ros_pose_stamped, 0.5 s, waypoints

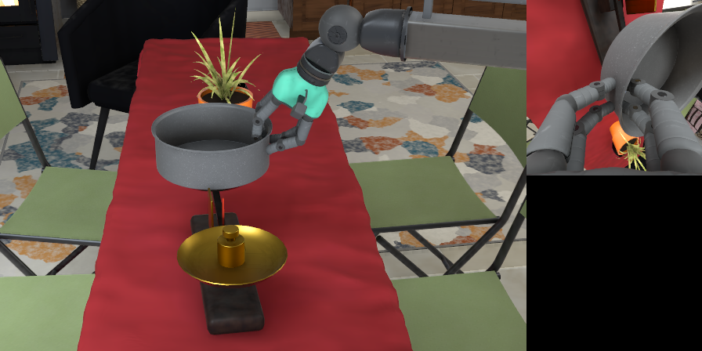R 595 768 206, 30 38 -87, 31 83 47, 0, tips 19 -5 144, 18 11 148, -18 11 148, -18 -7 145. Camera -633 1183 800, 85 -28 -45, -31 -95 1
pose: {position: {x: 0.5950, y: 0.7676, z: 0.2055}, orientation: {x: 0.192, y: 0.949, z: 0.224, w: 0.115}}
gripper: {position: 0.0001}
thumb: {thumb_x: 0.0190, thumb_y: -0.0046, thumb_z: 0.1439}
index: {index_x: 0.0184, index_y: 0.0115, index_z: 0.1479}
middle: {middle_x: -0.0184, middle_y: 0.0110, middle_z: 0.1476}
ring: {ring_x: -0.0184, ring_y: -0.0068, ring_z: 0.1452}

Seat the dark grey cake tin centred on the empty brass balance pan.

pose: {position: {x: 0.5950, y: 0.7673, z: 0.2059}, orientation: {x: 0.192, y: 0.948, z: 0.226, w: 0.116}}
gripper: {position: 0.0306}
thumb: {thumb_x: 0.0189, thumb_y: -0.0224, thumb_z: 0.1459}
index: {index_x: 0.0184, index_y: 0.0236, index_z: 0.1469}
middle: {middle_x: -0.0184, middle_y: 0.0242, middle_z: 0.1466}
ring: {ring_x: -0.0184, ring_y: -0.0224, ring_z: 0.1462}
